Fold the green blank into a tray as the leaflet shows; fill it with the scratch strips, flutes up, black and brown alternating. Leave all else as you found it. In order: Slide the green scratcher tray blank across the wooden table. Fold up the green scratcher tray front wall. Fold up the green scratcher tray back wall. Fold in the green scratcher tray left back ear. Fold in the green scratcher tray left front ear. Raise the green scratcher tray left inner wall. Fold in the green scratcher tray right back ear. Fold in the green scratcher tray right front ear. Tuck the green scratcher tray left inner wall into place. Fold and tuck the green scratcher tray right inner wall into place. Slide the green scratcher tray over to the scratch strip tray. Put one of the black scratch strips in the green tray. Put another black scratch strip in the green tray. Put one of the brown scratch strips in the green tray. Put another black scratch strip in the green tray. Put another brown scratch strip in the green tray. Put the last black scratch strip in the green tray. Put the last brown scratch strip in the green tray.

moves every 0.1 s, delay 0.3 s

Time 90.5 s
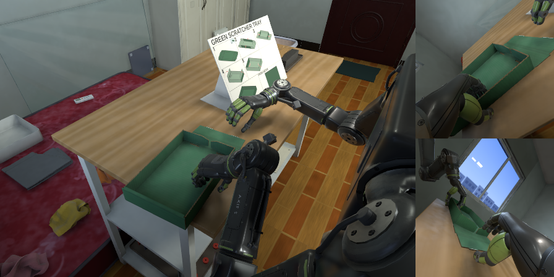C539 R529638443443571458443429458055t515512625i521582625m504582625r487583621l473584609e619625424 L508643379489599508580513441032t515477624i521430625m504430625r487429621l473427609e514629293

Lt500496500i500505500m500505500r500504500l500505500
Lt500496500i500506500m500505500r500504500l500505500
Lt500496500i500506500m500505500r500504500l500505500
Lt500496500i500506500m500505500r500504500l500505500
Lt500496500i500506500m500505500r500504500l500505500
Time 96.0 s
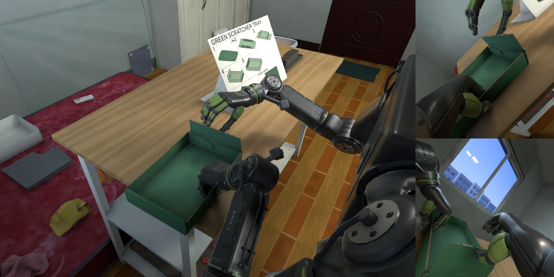C539 R508618416439570463440429463053t515514625i521582625m504582625r487582621l473584609e613630418 L510644374490599511568515428000t517460623i521447626m504451624r488454621l472451609e507626283

hold
R501499500i500494500m500494500r500494500l500493500 Lt502465480i497528485m500507497r500502499
R504500505t501500500i500488500m500488500r500488500l500487500
R508501512500498500500i500488500m500488500r500488500
R514502521500497500500t501505500i500501500m500502500r500497500l500499500
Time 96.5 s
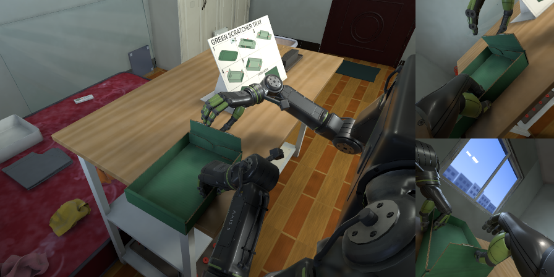C539 R508618416439570463440429463054t515513624i521582625m504582625r487582621l473584609e613630418 L510644374490599511568515428000t517460623i521447626m504451624r488454621l472451609e507626283

R518502527500496500500t501508500i500504500m500506500
R519504529500497500500t501513499i500500499m500502499r500499500l500501500
R518506529500498500500l500497500
R518509528t500508499i500495499m500496499l500496500
R518511527t500506499i500496500m500497500r500498500l500497500
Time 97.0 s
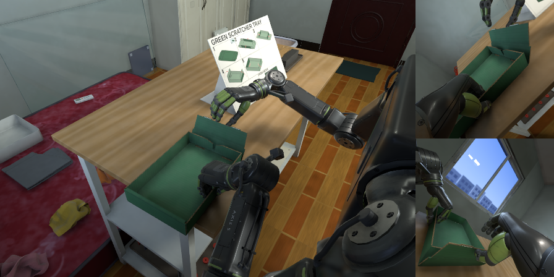C539 R515620427441570460442429461044t515518624i521575626m504577625r487574622l472576609e615628422 L510644374490599511568515428000t516460623i521447626m503451625r488454621l472451609e507626283

R516516525t500506499i500496500m500497500
R514521521t499498502i500498501m500497501r500499500
R508527512t499496502m500496501
R502529502t500509498i500495499m500497499
R497520493t500499500i500500501m500498500 Lt501465480
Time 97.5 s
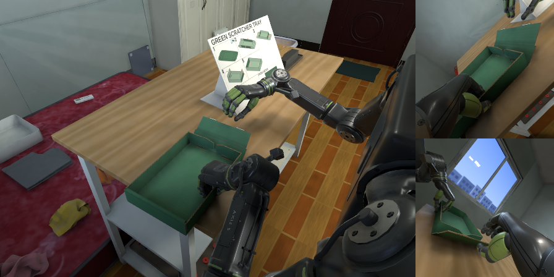C539 R524627442442570459442429460025t516530622i521568625m504572625r487569621l472571609e618625425 L510644374490599511568515428000t516460623i521447626m503451625r488454621l472451609e507626283

R495507487501499500500i500501500
R493495484501496500500
R490488483500492499500
R488485483500490499500
R486484482500489500500 Li497529484
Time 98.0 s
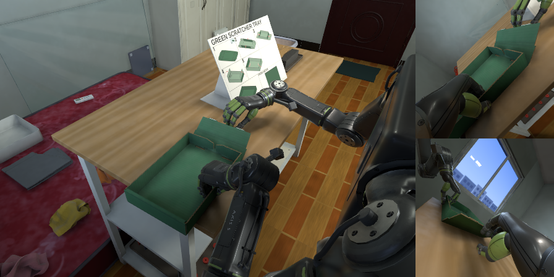C539 R524637440442570459443429459026t515527624i521568626m504568625r487569621l472571609e617626423 L510644374490599511568515428000t516460623i521447626m503451625r488454621l472451609e507626283

R485485481500489500500
R485487481500489500500
R485490480500489500500
R485492479500489500500
R487496480m500501500
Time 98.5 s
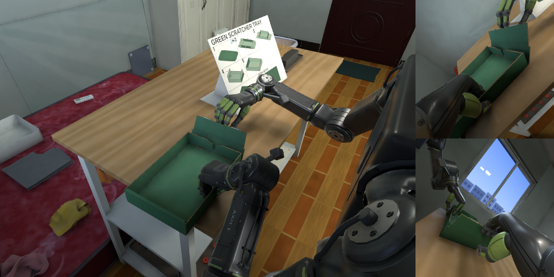C539 R517630431452571448451429449027t515526624i521568625m504568625r487569621l472571609e609624426 L510644374490599511568515428000t516460623i521447626m503451625r488454621l472451609e507626283

R491500483
R495505486i500502501
R496510488i500503501
R495515491
R494516494501499499500 Lt500465480
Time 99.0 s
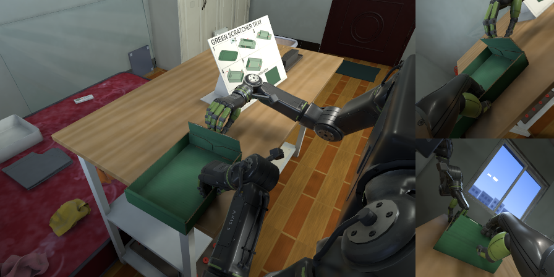C539 R511628421458571443458429443027t515526624i521566625m504568625r487569621l472571609e600623425 L510644374490599511568515428000t516460623i521448626m503451625r488454621l472451609e507626283

R495512496506499496500
R497507496511500492500
R498505496514500490500i500497500e503492511
R498504496514500490500
R498504496514500490500m500498500
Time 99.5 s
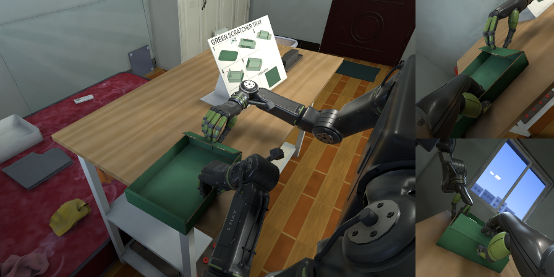C539 R509633418461574446457433440030t515526624i521571626m504570625r487569621l472571609e598624423 L510644374490599511568515428000t516460623i521447626m503451625r488454621l472451609e507626283

R498504497514500490500i500499499
R498504497514500489500m500498501
R498505497514500489500m499498501
R498505496514500490500
R499505497514500490500
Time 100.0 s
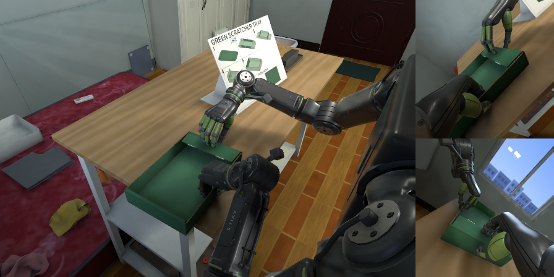C539 R508635417476591467447459426028t515526624i521568625m504569625r487569621l472571609e597620429 L510644374490599511568515428000t516460623i521447626m503451625r488454621l472451609e507626283

R499506498513499490500
R500508498512499490500
R500510498512500490500
R500510499513500490500m501500501 Lt499465481i496530484m502507496r500501500
R500509499513500491500
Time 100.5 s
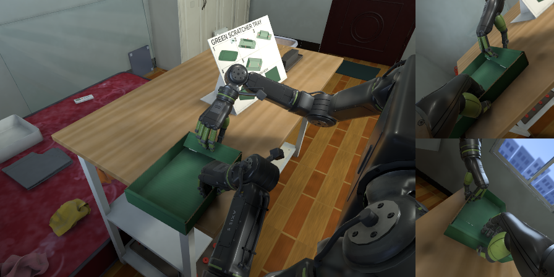C539 R507637416492599490444487418027t515526624i521568625m503567625r487569621l472571609e592615432 L510644374490599511568515428000t516460623i521447626m503451625r488454621l472451609e507626283

R501508499512500491500
R501507499512500491500
R501507500512500491500
R501504500508500494500m500498500 Li496530484m501506497
R501502501503500498500
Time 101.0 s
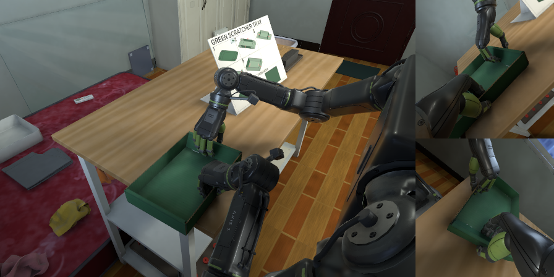C539 R507641415508599512444515418028t515526624i521568625m504569626r487569621l472571609e586611432 L510644373490599511568515428000t516460623i522447626m504451625r487454621l472451609e507626283

Rm500498500
hold
Rt500504500i500501500r500495500l500495500
R502500501
Rt500504500r500495500l500495500
R502500502t500506499i500497500m500497499r500498499
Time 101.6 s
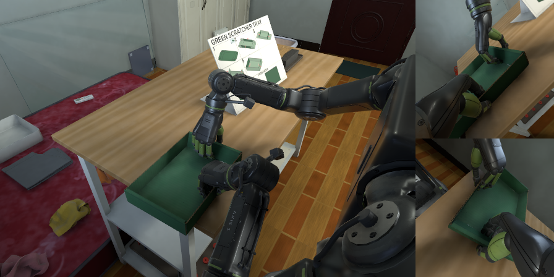C539 R507642415514597521446526420028t515526624i521568625m504569626r487569621l472571609e582610432 L510644373490599511568515428000t516460623i521447626m505450625r487454621l472451609e507626283

hold
R503500503t501506499i500496500m500496499r500497499l500499500
Rm500495499r501498499 Lt499466481i496531483m499506497r501502499
R503499503t501506498i500497499
Rt500507498
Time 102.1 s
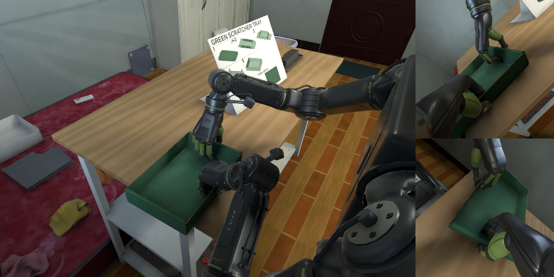C539 R507642415514597521446526420025t515529624i521568625m504569626r487568622l472565609e582610432 L510644373490599511568515428000t516460623i521447626m505450625r487454621l472451609e507626283

Rt500508498i500496499m500494498
Rt500508498i500495499m500493498
Rt500509498i499494499
Rt500510497
Rt500512497i499493499m500492498
hold
Rt501513496i500492498
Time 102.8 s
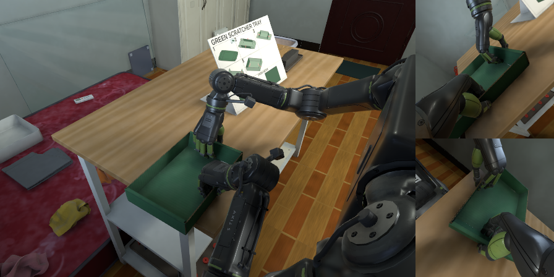C539 R508642416514597521446525420023t516530624i521568625m504569626r488568621l472565609e582610432 L510644374490599511568515428000t516460623i522447626m504450625r488454621l472451609e507626283

Rt501514495m500492497
Rt501515495i500492497
Rt501516495m500491497r500498500
Rt501517494i500491497
Rt501518494
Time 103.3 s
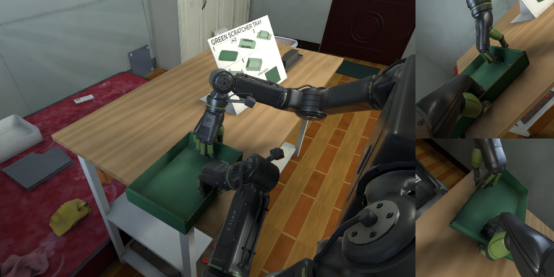C539 R508642416514597521446525420022t515531624i521567625m504568626r488567621l472565609e582610432 L510644374490599511568515428000t516460623i522447626m504450625r488454621l472451609e507626283

Rt501519493i500491498m500490497r500497500
Rt502520492i499490497
Rt502522492i499489497m500489496r500497499l500499500
Rt502523492i499488497m500488496r500496499
Rt502524491
Rt502525490i500487496
Rt502526490
Rt503527489i500486496m500487495
Rt503528488r500496499
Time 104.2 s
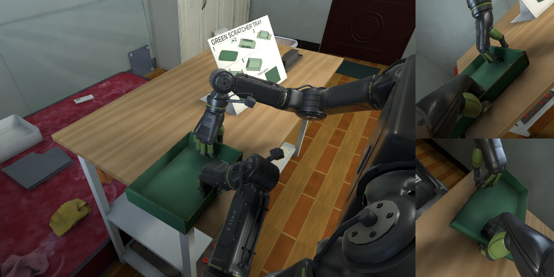C539 R508642416514597521446525420020t515532624i521566625m504568626r488567621l472564609e582610432 L510644374490599511568515428000t516460623i522447626m504450625r488454621l472451609e507626283

hold
Rt503529487i499486495r500496499 Lt498466482r500503498
hold
R500498499498500501500t503530487i499484495m501487495r500496499l500498500
R500498499494500504500
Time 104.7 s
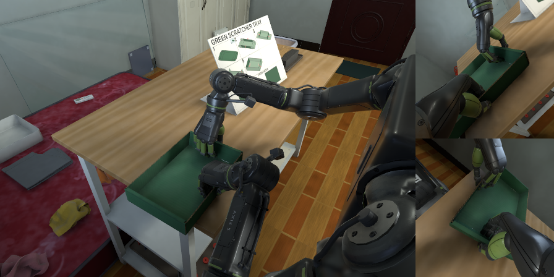C539 R508642416514597521446526420017t515534623i521564625m504566626r488565621l472564609e583610432 L510644374490599511568515428000t516460623i522447626m504450625r488454621l472451609e507626283

R500498499491500507500t503529486i499484494m501486494r500496499
R501497499490500508500t504528486i499484494m500489496r500498500l501497500
R501497499489500508500t504529485i499484493m500489495 Lt499465481r501501500
R500498499489500508500t505530484i499483493m500488495r500497500
R500498499489500508500m501487495r500496499l500497499
